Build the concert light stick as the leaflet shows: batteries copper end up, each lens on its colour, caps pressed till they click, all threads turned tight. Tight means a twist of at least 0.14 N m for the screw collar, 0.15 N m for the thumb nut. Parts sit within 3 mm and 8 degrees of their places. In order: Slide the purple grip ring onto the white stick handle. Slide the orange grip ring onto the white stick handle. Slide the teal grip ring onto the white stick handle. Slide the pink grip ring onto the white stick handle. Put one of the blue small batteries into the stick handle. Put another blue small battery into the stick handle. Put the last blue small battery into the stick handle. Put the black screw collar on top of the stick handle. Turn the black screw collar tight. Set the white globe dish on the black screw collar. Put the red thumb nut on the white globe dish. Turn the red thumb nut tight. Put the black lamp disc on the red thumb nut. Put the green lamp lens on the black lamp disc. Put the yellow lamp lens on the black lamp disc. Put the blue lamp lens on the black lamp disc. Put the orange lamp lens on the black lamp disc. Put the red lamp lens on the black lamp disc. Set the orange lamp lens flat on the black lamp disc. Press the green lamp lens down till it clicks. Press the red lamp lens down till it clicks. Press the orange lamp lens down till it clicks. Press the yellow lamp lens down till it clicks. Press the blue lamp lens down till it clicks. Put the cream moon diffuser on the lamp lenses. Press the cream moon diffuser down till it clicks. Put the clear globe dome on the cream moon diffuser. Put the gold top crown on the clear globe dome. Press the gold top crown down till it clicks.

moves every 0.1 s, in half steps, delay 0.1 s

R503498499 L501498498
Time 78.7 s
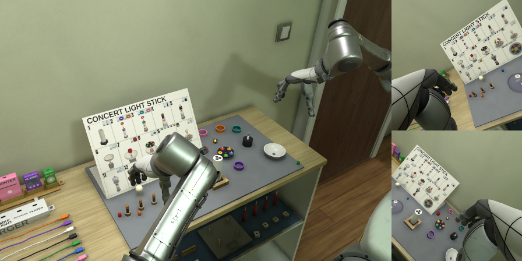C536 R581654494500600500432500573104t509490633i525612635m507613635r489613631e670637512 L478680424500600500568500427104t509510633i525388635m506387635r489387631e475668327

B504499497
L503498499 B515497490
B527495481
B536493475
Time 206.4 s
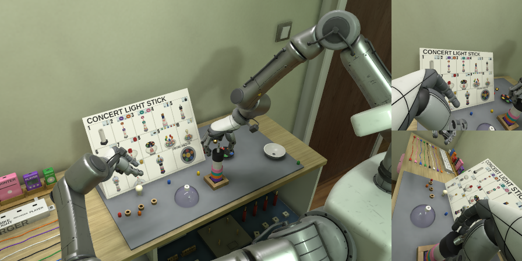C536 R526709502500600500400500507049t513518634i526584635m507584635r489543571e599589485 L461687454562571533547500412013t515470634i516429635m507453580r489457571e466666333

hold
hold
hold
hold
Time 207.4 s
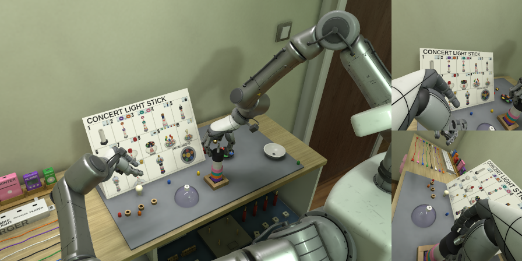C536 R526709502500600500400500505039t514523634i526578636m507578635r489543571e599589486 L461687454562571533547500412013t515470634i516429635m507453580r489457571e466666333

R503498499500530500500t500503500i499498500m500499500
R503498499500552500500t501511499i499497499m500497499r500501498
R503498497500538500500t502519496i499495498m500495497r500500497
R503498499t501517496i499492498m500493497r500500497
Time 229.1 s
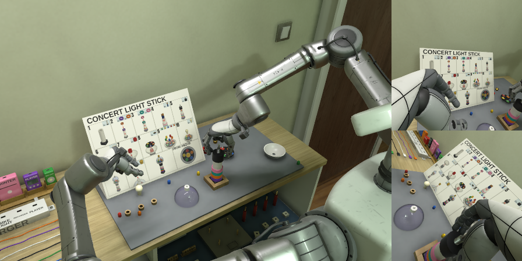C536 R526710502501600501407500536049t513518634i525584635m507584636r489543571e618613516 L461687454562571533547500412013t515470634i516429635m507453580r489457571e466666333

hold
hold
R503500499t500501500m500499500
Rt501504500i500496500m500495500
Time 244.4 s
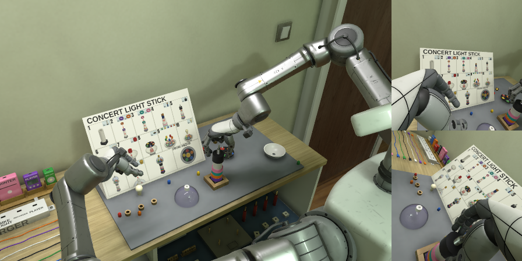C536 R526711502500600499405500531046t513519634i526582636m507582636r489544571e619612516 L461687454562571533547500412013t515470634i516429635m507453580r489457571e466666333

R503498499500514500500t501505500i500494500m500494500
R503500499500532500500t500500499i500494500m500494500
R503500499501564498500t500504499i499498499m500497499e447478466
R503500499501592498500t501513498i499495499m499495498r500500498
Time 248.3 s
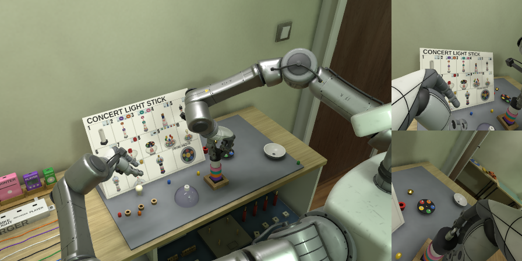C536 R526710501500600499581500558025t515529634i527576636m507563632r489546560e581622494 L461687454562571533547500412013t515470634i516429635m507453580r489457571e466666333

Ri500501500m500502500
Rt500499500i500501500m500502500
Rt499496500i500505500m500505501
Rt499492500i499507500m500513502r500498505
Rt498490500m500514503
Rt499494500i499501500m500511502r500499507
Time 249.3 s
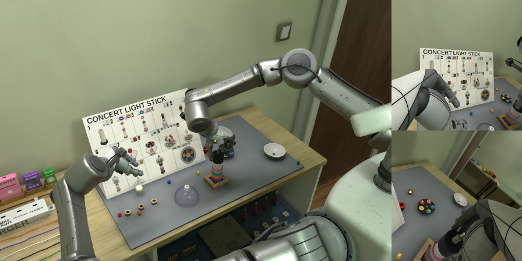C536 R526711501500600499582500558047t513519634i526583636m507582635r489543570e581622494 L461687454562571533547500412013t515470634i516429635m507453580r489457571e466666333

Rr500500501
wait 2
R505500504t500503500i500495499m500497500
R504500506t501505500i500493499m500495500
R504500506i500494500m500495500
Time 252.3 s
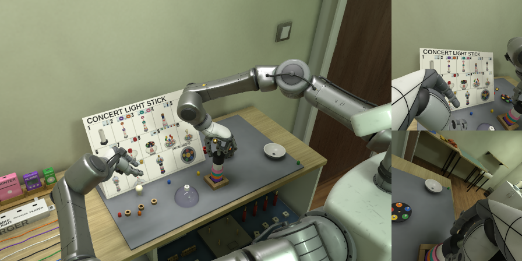C536 R526711502500600499600500506036t514523634i526572635m507579636r489547560e579632496 L461687454562571533547500412013t515470634i516429635m507453580r489457571e466666333

Rt500498500i500503500m500502500
Rt499494500i499508500m500506500r500499503
Rt499496500i499509500m500504500r500498506
Rt500498500m500501500r500497507
Ri500502500r500499506
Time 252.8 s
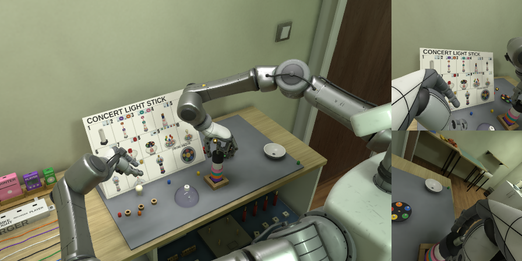C536 R526711502500600499600500505047t513519634i526580635m507584636r489545564e579632496 L461687454562571533547500412013t515470634i516429635m507453580r489457571e466666333

Rt500501500r500499504
Rr500500503
hold
hold
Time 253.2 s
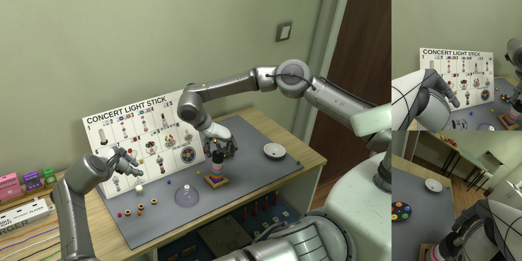C536 R526711502500600499600500505047t513519634i526582635m507583636r489543570e579632496 L461687454562571533547500412013t515470634i516429635m507453580r489457571e466666333

hold
R504498500500492500500
R504498500500454500500t500499500i500501500m500501499
R503498499502412501500
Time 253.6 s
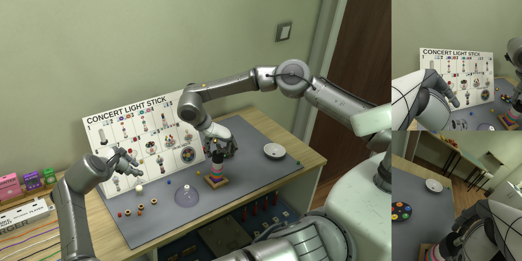C536 R526711502500600499600500508047t513519634i526582635m507583636r489544571e579632496 L461687454562571533547500412013t515470634i516429635m507453580r489457571e466666333

R503496499502390501500m500501500e512438486
R503496499502386501500t500499500i500501500
R503498499499386502500
R503498499499388502500
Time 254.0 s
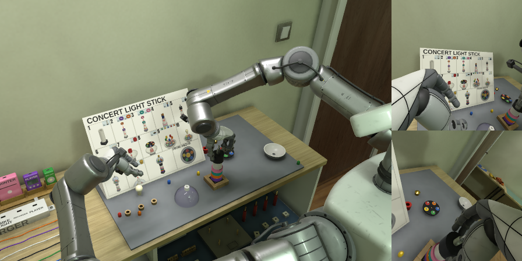C536 R526711502500600500568500574049t513518634i526583635m507584635r489544571e583619494 L461687453562571533547500412013t515470634i516429635m507453580r489457571e466666333

R503496499502388501500e551456523
R503496499502396501500
R503498497499434502500
R504498500499478502500
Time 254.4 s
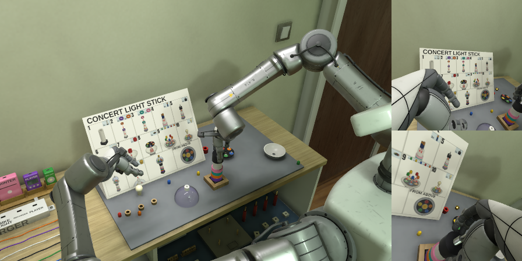C536 R526711502500600500491500600049t513518634i526584635m507584635r489544571e594609500 L461687454562571533547500412013t515470634i516429635m507453580r489457571e466666333

R502498501
hold
hold
hold
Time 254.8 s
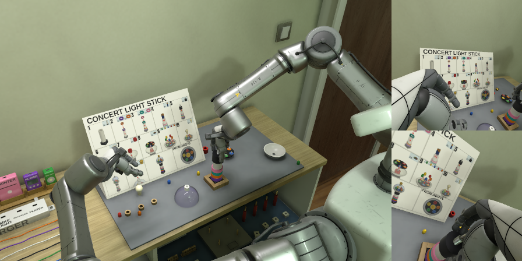C536 R526711502500600500481500598049t513518634i526584635m507584635r489544571e597608501 L461687454562571533547500412013t515470634i516429635m507453580r489457571e466666333

R504474500t499497500i500503500m500503500
R506452502t499493500i500507500m500507500
R520444510500496500500t498490500i500510500m500510500
R537454521500492500500t498489500i500511500m500511500e549470511
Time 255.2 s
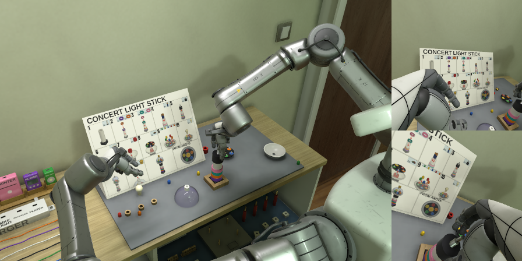C536 R526706502500600500481500598056t513515634i526587635m507587635r489544571e599605501 L461687454562571533547500412013t515470634i516429635m507453580r489457571e466666333

R559486536500488500500t498489500i500510500m500511500e561482524
R576520547500484500500t498490500i500510500m500510500e568500540
R582536552500482500500t498490500i500510500m500510500e571510543
R583538550500482500500t498490499i500510500m500510500
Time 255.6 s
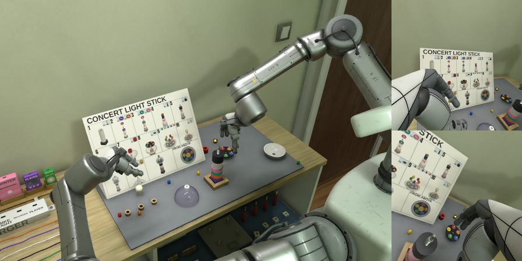C536 R537703509500600500472500596084t510501634i526601635m507601636r489544571e612601506 L461687454562571533547500412013t515470634i516429635m507453580r489457571e466666333

R583538550500482500500t499492499m500508500
R583536550500482500500i500504500
R583536550500480500500
R583536550500482500500e581518524
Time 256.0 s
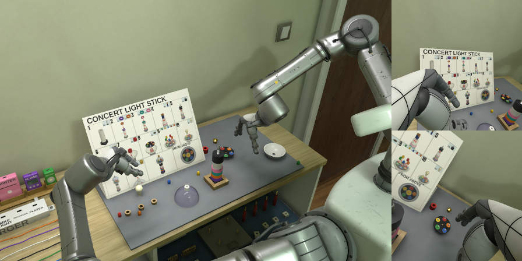C536 R555711521499600500459500591104t509490633i526612635m507612636r489544571e630604515 L461687454562571533547500412013t515470634i516429635m507453580r489457571e466666333

R583538550500482500500
R581536550500482500500
R583538550500482500500e598544520
R583536550500482500500e607556517
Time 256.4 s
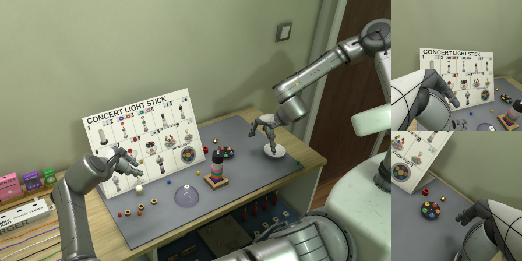C536 R572720532500600499446500584104t509490633i526611635m507612636r489544571e649609520 L461687454562571533547500412013t515470634i516429635m507453580r489457571e466666333

R581536550500482500500e600552508
R574532547502484501500e582542500
R561526537502488501500e564534497
R543518526500492500500e540522497
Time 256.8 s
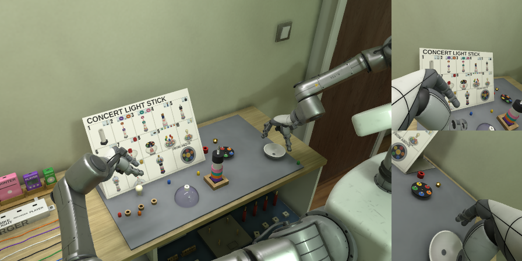C536 R589728543500600500435500576104t509490633i526611635m507612636r489544571e671620521 L461687454562571533547500412013t515470634i516429635m507453580r489457571e466666333

R523510511
R507502503500498500500
R501498498
hold
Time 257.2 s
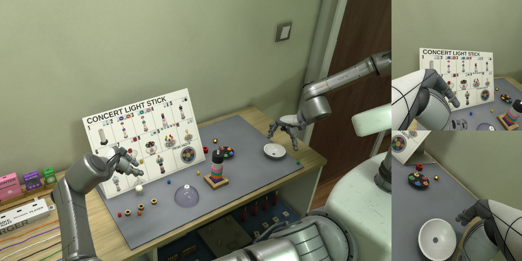C536 R595731547500600500432500573104t509490633i526611635m507612636r489544571e677622521 L461687454562571533547500412013t515470634i516429635m507453580r489457571e466666333

hold
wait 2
R499498497
hold
hold
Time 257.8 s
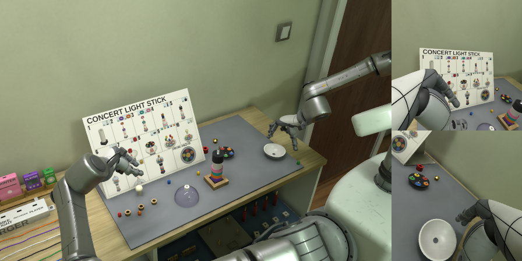C536 R594730547500600500432500573104t509490633i526611635m507612636r489544571e677622521 L461687454562571533547500412013t515470634i516429635m507453580r489457571e466666333

hold
R486506497
R470514494
R466524493
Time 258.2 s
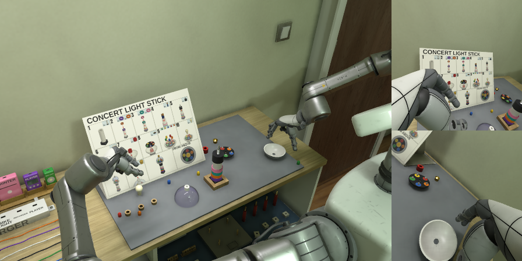C536 R593731546500600500432500573104t509490633i526611635m507612636r489544571e676623521 L461687454562571533547500412013t515470634i516429635m507453580r489457571e466666333

R471530493
R484530496
R496524499
R503514499
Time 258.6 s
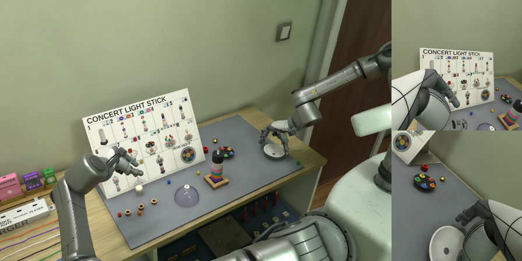C536 R587737545500600499432501573104t509490633i526611635m507612636r489544571e668627525 L461687454562571533547500412013t515470634i516429635m507453580r489457571e466666333

hold
hold
hold
Rt501506501i500498500m500497500
Rt501508501i500496500m500496500
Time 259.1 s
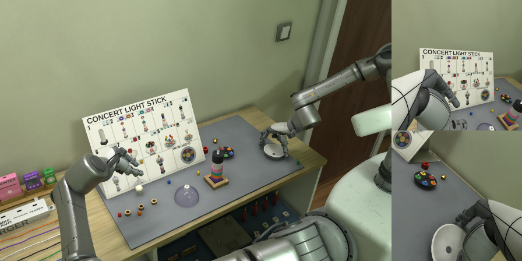C536 R587739545500600500432500573104t509490633i526611635m507612636r489544571e668629525 L461687454562571533547500412013t515470634i516429635m507453580r489457571e466666333

Ri500498500m500496500
Rt501504500i500502499m500496500
Rt501504500i500504498m500496500
Rt501504500i500504498m500496500
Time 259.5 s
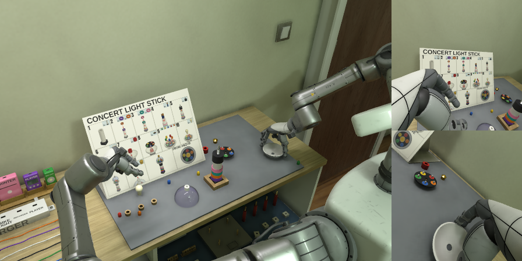C536 R587739545500600500432500573091t510498634i525603637m507607636r489544571e668629525 L461687454562571533547500412013t515470634i516429635m507453580r489457571e466666333

Rt500499500i500509498m500496500
Rm500496500
Rm500495500
Rm500495500
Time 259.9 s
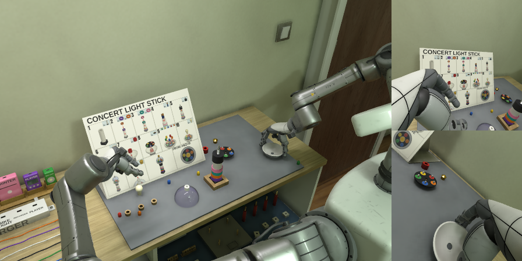C536 R587739545500600500432500573091t510498634i525608636m507602636r489544571e668629525 L461687454562571533547500412013t515470634i516429635m507453580r489457571e466666333

Rm500495500
Rt500501500m500500499
Rt500509501i500499500m500498499r500500499
Rt501516501i500495501m500495499r500500497
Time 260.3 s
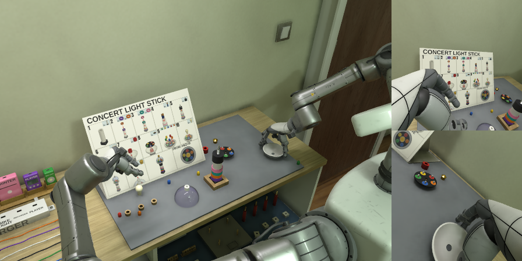C536 R587739545500600500432500573091t510497634i525610636m507598635r489544571e668629525 L461687454562571533547500412013t515470634i516429635m507453580r489457571e466666333

Rt500519501i500494502m500491500
Rt500515501m500489500r500500497
R498488495t500516500i500497500m500487499r500500497
R489466489t499514500r500500497
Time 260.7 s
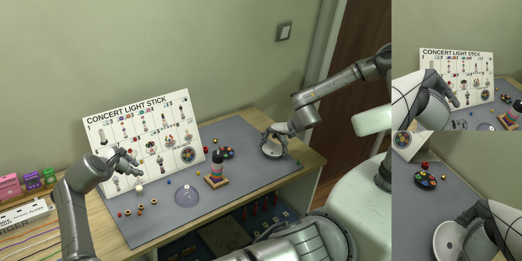C536 R587739545500600500432500573084t511503634i525605637m507600635r489544568e668629525 L461687454562571533547500412013t515470634i516429635m507453580r489457571e466666333

R470448477t499515500r500500497
R448440462t499515500r500501497e458466496
R433438452t499515501i500499501r500501497e445462497
R428438448t499515501r500501497e439464495
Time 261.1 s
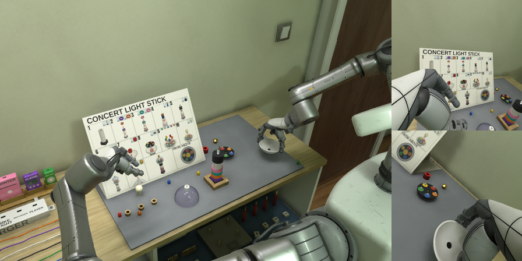C536 R580729541500600500432500573083t511502634i525603637m507600635r489544564e665623524 L461687454562571533547500412013t515470634i516429635m507453580r489457571e466666333

R428438448t499515501m500487500e440466493
R428436448t499515500r500501499e439466491
R430434448t499515500r499502499e436468487
R430436448t499515500e438466484
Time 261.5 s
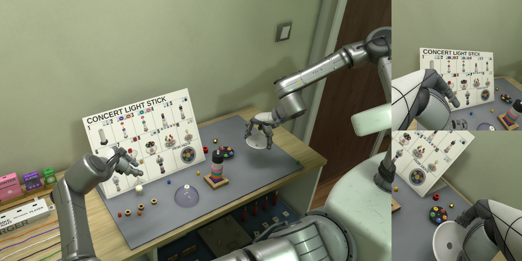C536 R564716529500600500432500573083t511502634i525604637m507599635r489545561e652615522 L461687454562571533547500412013t515470634i516429635m507453580r489457571e466666333

R430436448t499515500e436466481
R430436448t499515500e437468479
R430436448t499515500e436470477
R430438448t499515500e437474475
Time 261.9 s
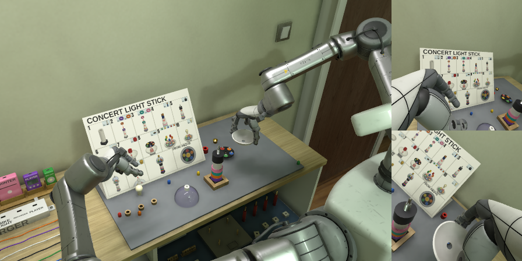C536 R548702518500600500432500573083t511502634i525604637m507599635r488547560e639607518 L461687454562571533547500412013t515470634i516429635m507453580r489457571e466666333

R428446448t498515500e433480473
R425462446t498515500e425488472
R435484452t498515500e428498476
R457506468t498515500
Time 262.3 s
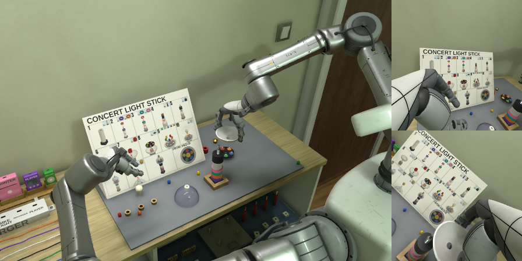C536 R532691506500600500432501573083t511502634i525604637m507599635r488547560e624602511 L461687454562571533547500412013t515470634i516429635m507453580r489457571e466666333

R479514483499500502500t498515500
Rt498515500
Rt498515500
Rt498515500
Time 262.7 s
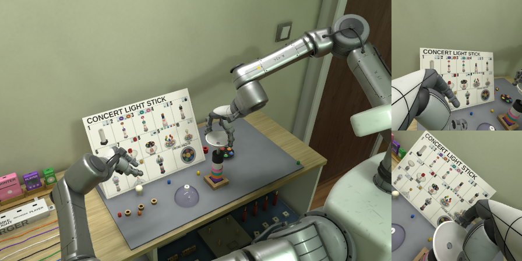C536 R525693502500600499432501573083t511502634i525604637m507599635r488547560e617603509 L461687454562571533547500412013t515470634i516429635m507453580r489457571e466666333

Rt498515500
Rt498515500
Rt498515500
R504498501t498515500
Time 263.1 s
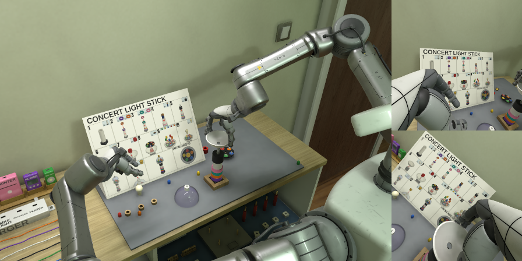C536 R525693502500600499432500573083t511502634i525604637m507599635r488547560e617603509 L461687454562571533547500412013t515470634i516429635m507453580r489457571e466666333

Rt498515500
Rt498515500
Rt498515500
Rt498515500
R504500500t497515500
R506504500t497515500
R508506501499500502500t497515500
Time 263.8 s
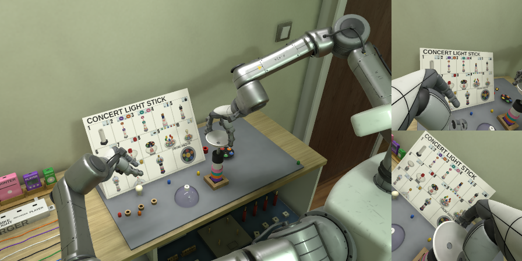C536 R525693502500600499432500573083t511502634i525604637m507599635r488547560e617603509 L461687454562571533547500412013t515470634i516429635m507453580r489457571e466666333

R506504500t497515500
Rt497515500
Rt497515500
Rt497515500
Rt497515500
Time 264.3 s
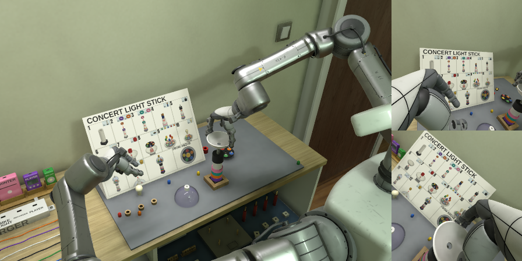C536 R526694502499600499432500573083t511502634i525604637m507599635r488547560e618603510 L461687454562571533547500412013t515470634i516429635m507453580r489457571e466666333

Rt497515500
R503500499t497515500
R503506499t497515500
R503512499t497515500
R504518500t497515500i500499500
R504520500t497515500
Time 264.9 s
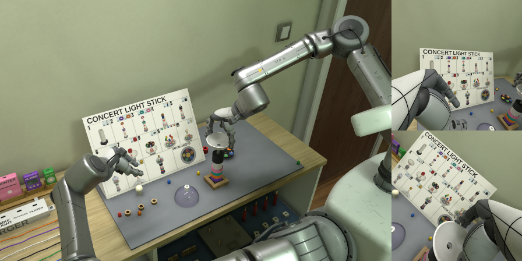C536 R526696502499600499432500573083t511502634i525604637m507599635r488547560e617604510 L461687454562571533547500412013t515470634i516429635m507453580r489457571e466666333

R504524500t497515500
R503526499t497516501
R503524499t497516501m500489499
R503518499t497517501
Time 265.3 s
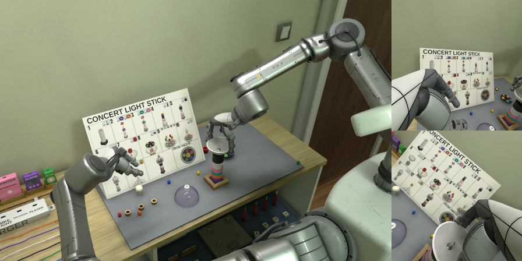C536 R526701502499600499432500573083t511501634i525603637m507599636r488547560e615607511 L461687454562571533547500412013t515470634i516429635m507453580r489457571e466666333

R503510499t497517500
Rt497517500
R504500500t497517500
Rt497517500
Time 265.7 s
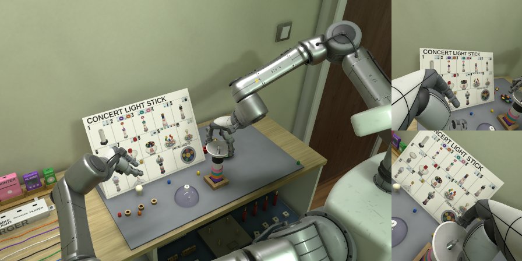C536 R526704502499600499432500573083t510501634i525603637m507599636r488547560e614608511 L461687454562571533547500412013t515470634i516429635m507453580r489457571e466666333

Rt497513501m500492500
R503498499500502500500t499504500m500497500
R503498499500504500500t500499500m500501500
R505500498500504500500
Rm500501500
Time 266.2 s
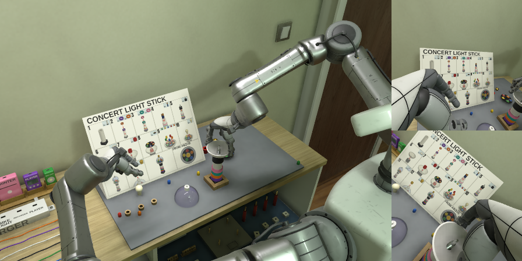C536 R526704502499600499433500574085t510499634i525603638m507599636r488547560e614608511 L461687454562571533547500412013t515470634i516429635m507453580r489457571e466666333

R506500496500502500500t500500501m500501500
R506496496500504500500t500498500m500503500
R505486498t499493499i500504499m500509500r500499503
R503474499t499491499i500509498m500512500r501497507
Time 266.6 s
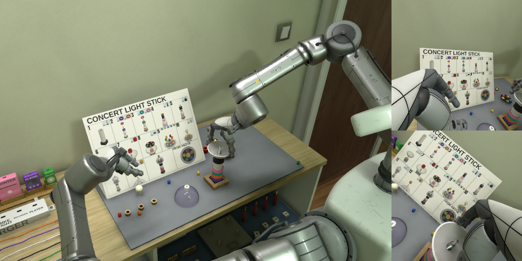C536 R527704501499600499435500576088t510497634i525602638m507601636r488547560e613607511 L461687454562571533547500412013t515470634i516429635m507453580r489457571e466666333

R503464499i500512497r501497507e507482492
R504464500t500498500i500508498r500498507
R503476499
R503490499r500500503
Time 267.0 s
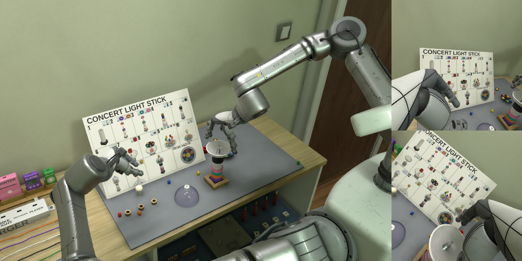C536 R527697501499600499435500576104t509488632i525612635m507613636r489544568e616604509 L461687454562571533547500412013t515470634i516429635m507453580r489457571e466666333

hold
hold
hold
hold
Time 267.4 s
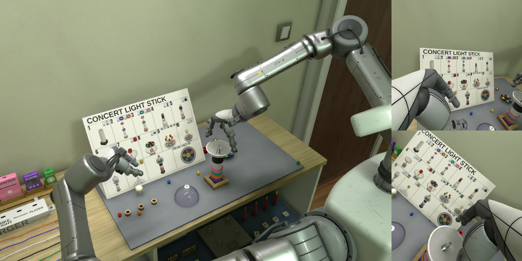C536 R527696501499600499435500576104t509490633i525611635m507613636r489543571e616603509 L461687454562571533547500412013t515470634i516429635m507453580r489457571e466666333

hold
R502498522499502502500t501505501i500499500m499497500
R502498548499502504500t501508501i500496500m499494500
R501500574497502507500t502510501i501493500m500491500
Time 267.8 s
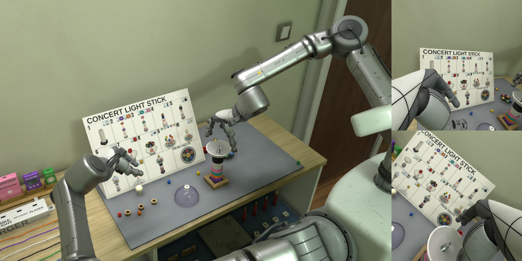C536 R527696503499600499435500576104t509491633i525610636m507612636r489544571e617604510 L461687454562571533547500412013t515470634i516429635m507453580r489457571e466666333

R500500591496504509500t502510500i501495499m500490500
R500504597496506511500t502510500m500489500
R500510597496506511500t502509500i500495499m500489500
R501520595496506511500t502509500i500493500m500489500e521546528
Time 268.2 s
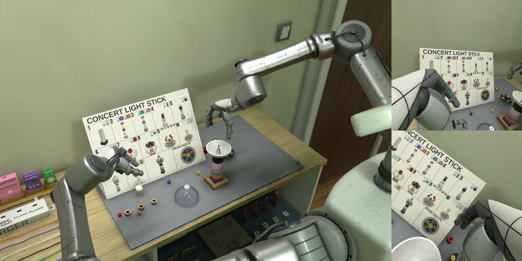C536 R526697521493600496438499578079t511505634i526601636m507600636r489544571e624610516 L461687454562571533547500412013t515470634i516429635m507453580r489457571e466666333

R502534591495506513500t502510500i500490500m500490500e516550526
R502552582496506516500t502509500i500490500m500490500
R502568572496506516500t502509500i500490500m500489500
R502580555496508516500t501508500i500490500m500494500
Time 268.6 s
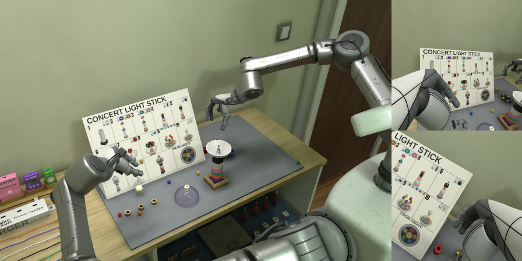C536 R525704541484598492441497581055t513516634i526590636m507586636r489544571e628621522 L461687454562571533547500412013t515470634i516429635m507453580r489457571e466666333

R502590538497508514500t500502500m500495500
R504592523497506512500t500502500i500494500
R503588510497504512500i500498499m500498499
R503572503498504510500t500508499i500495499m500495499r500500499
